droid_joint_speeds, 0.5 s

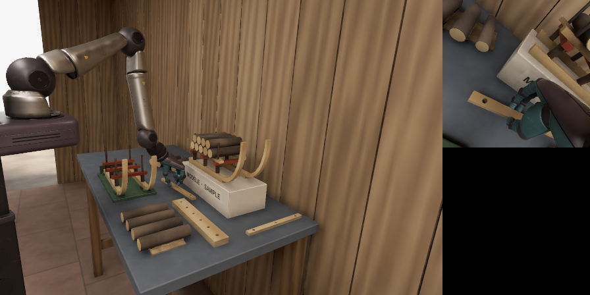R joints 0 66 -13 112 -4 -34 21, 502 -90 32, 0 0 -100, 95 -30 0, 13, tips 15 32 124, 24 58 125, 6 61 125, -10 40 61, -21 40 55. Torso joints 848. Base. Camera -205 -905 465, 76 61 -24, 63 -77 4

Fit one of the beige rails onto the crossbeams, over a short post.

[-0.45, -0.51, -0.09, 0.34, 0.34, 0.25, -0.06, 1.00, 0.000, 0.000, 0.000, 0.000, 0.000, 0.000, 0.000, 0.000, 0.000, 0.000, 0.001, -0.006, -0.001, 0.000, -0.004, 0.000, 0.000, 0.000, 0.000]
